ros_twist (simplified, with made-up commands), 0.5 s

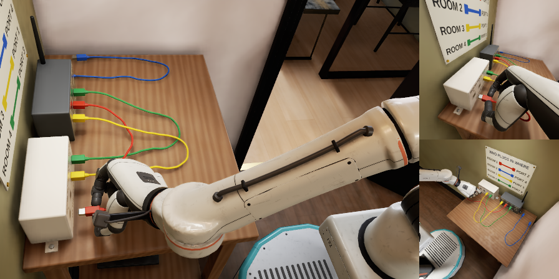R 717 -146 52, 48 -3 -87, 1 -100 4, 2, tips 24 50 154, 27 81 156, 9 64 88, -15 61 79, -32 60 72. Base. Camera 673 212 717, -25 -60 -76, -96 21 16

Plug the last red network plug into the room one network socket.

twist: {linear: {x: 0.008, y: 0.001, z: -0.016}, angular: {x: 0.01, y: 0.00, z: 0.07}}
gripper: {position: 0.000}
thumb: {thumb_x: -0.003, thumb_y: -0.009, thumb_z: 0.004}
index: {index_x: -0.004, index_y: 0.011, index_z: 0.008}
middle: {middle_x: 0.000, middle_y: 0.000, middle_z: 0.000}
ring: {ring_x: 0.000, ring_y: 0.000, ring_z: 0.000}
little: {little_x: 0.000, little_y: 0.000, little_z: 0.000}
cmd_vel: {linear: {x: 0.000, y: 0.000}, angular: {z: 0.000}}
